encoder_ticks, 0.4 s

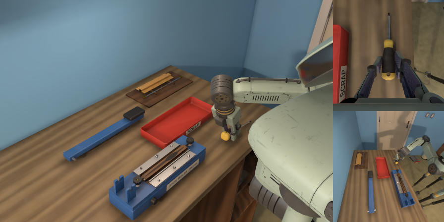R joints 83 105 -81 134 85 -100 -56, 587 -181 43, 13 -42 -90, -96 -28 0, 32. Torso joints 604. Base. Camera -90 548 793, 68 -45 -57, -53 -85 4
2988,3242,1122,3568,3018,905,1410,32,604,0,0,2048

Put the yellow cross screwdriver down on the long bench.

2983,3229,1100,3572,3003,912,1417,27,604,0,0,2048
